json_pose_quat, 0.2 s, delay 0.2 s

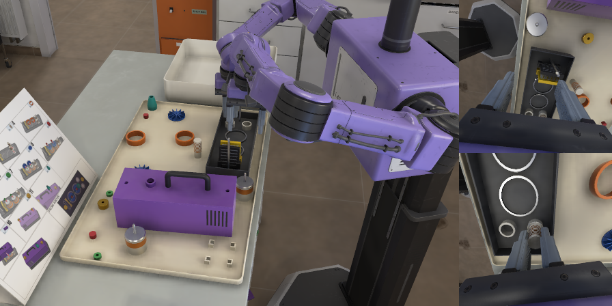R 337 -322 935, 0 0 -100, 98 -21 1, 20. L 347 -109 1030, 0 0 -100, 93 -36 0, 67. Base. Camera 628 876 1742, -19 -76 -62, -98 22 2
{"right": {"position": [0.337, -0.322, 0.935], "rotation": [0.002, 0.777, 0.629, 0.001], "gripper": 0.020}, "left": {"position": [0.347, -0.109, 1.030], "rotation": [0.001, 0.824, 0.567, 0.000], "gripper": 0.067}, "base": [0.000, 0.000, 0.000]}

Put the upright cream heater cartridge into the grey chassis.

{"right": {"position": [0.337, -0.322, 0.934], "rotation": [0.000, 0.777, 0.629, 0.000], "gripper": 0.033}, "left": {"position": [0.348, -0.110, 1.030]}}
